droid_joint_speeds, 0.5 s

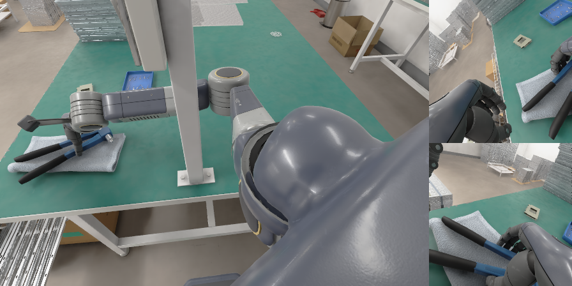R joints 37 79 -89 85 43 -58 82, 643 -123 33, 18 30 -94, 95 -29 10, 51, tips 15 13 124, 22 79 125, 4 79 125, -14 79 122, -28 84 110. L joints -9 78 -5 42 17 -84 -18, 703 40 136, 0 1 -100, -84 54 1, 24, tips 15 -27 124, 21 -66 125, 4 -66 125, -12 -67 122, -28 -69 110. Torso joints 398. Camera 83 -62 505, 40 -51 -76, -79 -62 0

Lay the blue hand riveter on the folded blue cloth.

[-0.01, -0.01, -0.03, -0.01, -0.02, 0.03, 0.03, 0.63, 0.003, 0.008, -0.002, -0.002, -0.007, 0.000, 0.001, -0.006, 0.000, 0.002, -0.001, -0.001, 0.000, 0.000, 0.000, 0.00, -0.01, 0.00, 0.00, 0.00, 0.01, 0.00, 0.75, 0.000, 0.000, 0.000, 0.000, 0.000, 0.000, 0.000, 0.000, 0.000, 0.000, 0.000, 0.000, 0.000, 0.000, 0.000, 0.004]
